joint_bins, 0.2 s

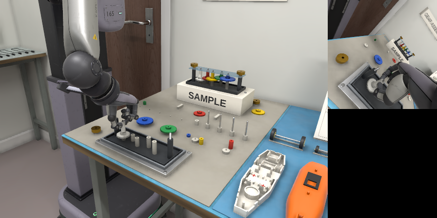R joints 117 20 -20 93 -127 60 18, 405 -255 47, 0 7 -100, -1 100 7, 2, tips 15 28 90, 16 47 92, 5 38 54, -8 36 48. Torso joints 791. Base. Camera 822 -649 342, -55 73 -40, 80 60 0

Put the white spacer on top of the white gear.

128 128 128 127 128 128 128 0 128 128 128 128 128 128 128 128 128 128 128 128 128 128 128 128
